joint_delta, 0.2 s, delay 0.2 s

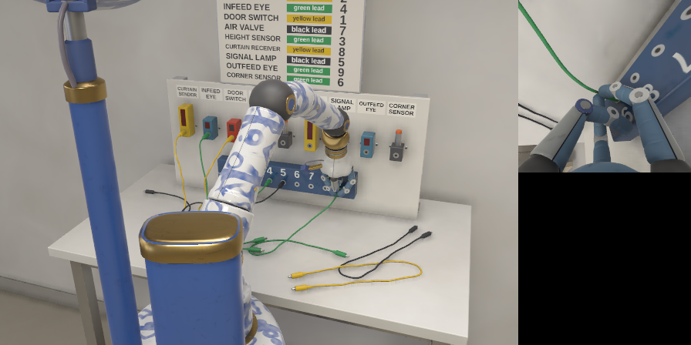R joints 30 38 -4 82 9 44 -19, 581 -308 91, 27 -10 -96, 90 -32 29, 15, tips 0 28 100, 8 -5 140, -8 -6 140. Torso joints 510. Base. Camera -794 -107 781, 91 2 -41, 1 -100 -2

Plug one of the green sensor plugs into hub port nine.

R503488502521502488496496i485505494m514505494 B500500500
